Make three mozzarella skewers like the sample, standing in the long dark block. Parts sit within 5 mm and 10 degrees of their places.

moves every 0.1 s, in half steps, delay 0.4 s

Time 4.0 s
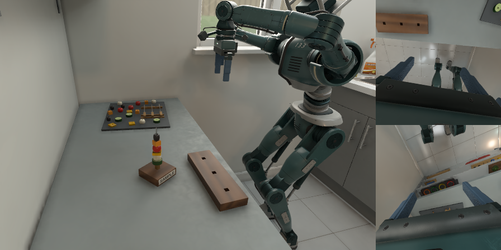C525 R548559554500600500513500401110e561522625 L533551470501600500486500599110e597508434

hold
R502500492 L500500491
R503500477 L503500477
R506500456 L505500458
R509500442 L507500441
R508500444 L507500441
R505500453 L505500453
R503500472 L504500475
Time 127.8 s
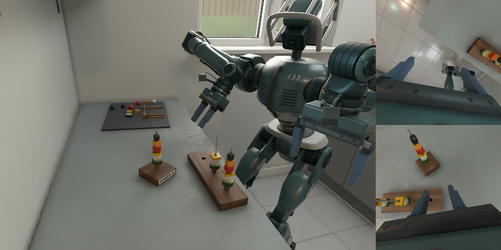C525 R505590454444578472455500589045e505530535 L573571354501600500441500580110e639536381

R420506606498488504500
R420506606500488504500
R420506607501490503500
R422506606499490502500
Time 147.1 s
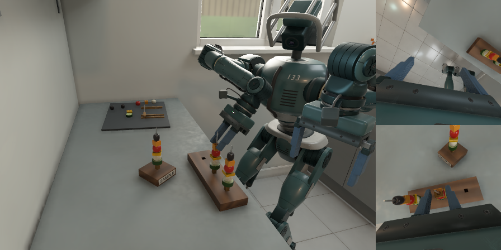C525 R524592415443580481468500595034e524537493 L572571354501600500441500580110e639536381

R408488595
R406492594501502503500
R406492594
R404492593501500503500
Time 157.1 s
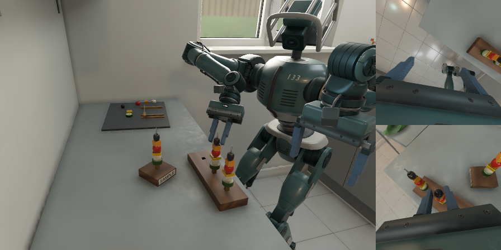C525 R524590414469571437410500544032e508538515 L573571354501600500441500580110e639536381

R512472539501504498497
R501466570509518496500
R479472595517534488500
R451486612526552479500e496470554
R427500620531568473500e495480551
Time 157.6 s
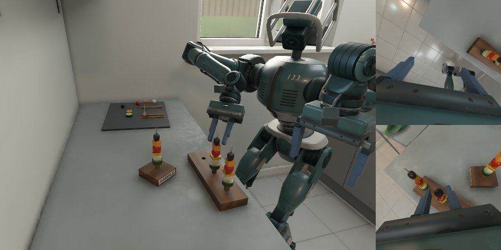C525 R524589415469571437410500544035e508537516 L573571354501600500441500580110e639536381

R418508620530574468500e491494554
R418510620525574463500e486506560
R420508619520572461500e484514568
R422508615515570461500e484522572
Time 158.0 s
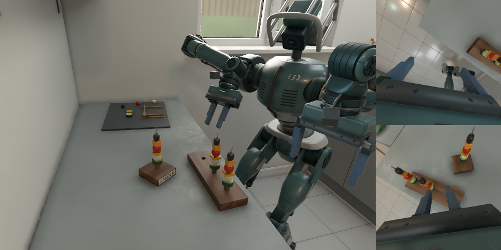C525 R520583434462580453423501564032e507531526 L573571354501600500441500580110e639536381

R424508612509568460500e487528576
R423508609504568460500e491530580
R426508608499566462500e496534583
R428508607494564463500e502534581
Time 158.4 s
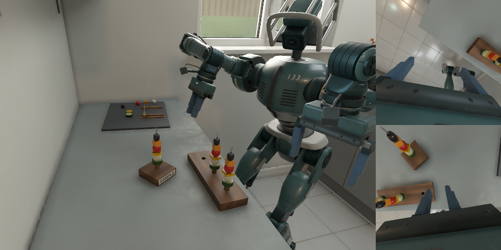C525 R503585460470595488467501594032e504531539 L573570354501600500441500580110e639536381

R429508606489562463500
R428506603486562466500
R429508601482562469500
R431508602479562471500
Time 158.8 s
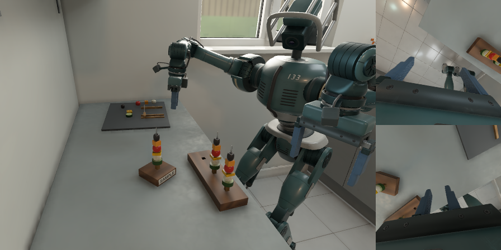C525 R487586483497600500517501599032e502538556 L573571354501600500441500580110e639536381

R430506604475564474500
R430508604472564479500
R429514601469562482500
R434526597468558484500
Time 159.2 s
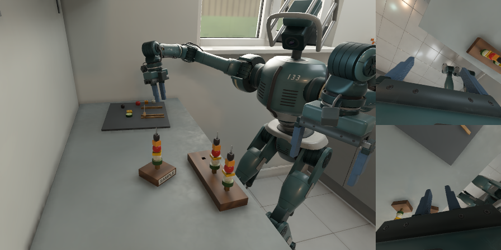C525 R470588508522596481564500576032e505548577 L573571354501600500441500580110e639536381

R445552580473548491500
R461576556482536496500
R478576531490520497500
R492560512496508500500
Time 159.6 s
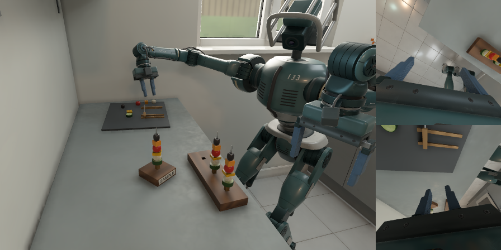C525 R456590528522586454590500544032e509554587 L573571354501600500441500580110e639536381

R499534502
hold
hold
hold
